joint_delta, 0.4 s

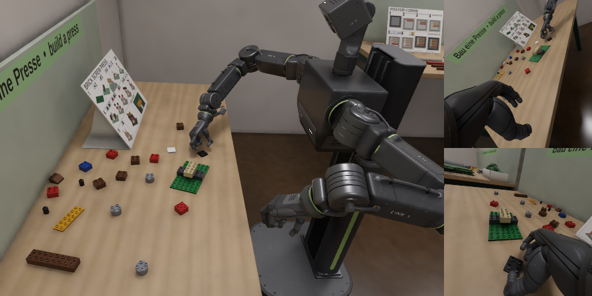R joints 79 57 -107 107 101 -24 8, 465 -121 25, -26 39 -88, 81 58 2, 28, tips 13 11 90, 13 67 91, 5 36 63, -8 34 56, -18 33 50. L joints 101 118 -87 122 111 -72 -32, 310 440 203, 0 0 -100, -82 57 0, 40, tips 12 -13 104, 20 -65 105, 6 -65 105, -9 -34 56, -18 -33 50. Torso joints 613. Base. Camera 520 915 737, -10 -82 -56, -99 7 8

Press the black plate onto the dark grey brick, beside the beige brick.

R468482497479488529496501t500499501i500500500m500500500r500499500l500500500 L500499500501500501501499t500500500i500500500l501500499 B500500500
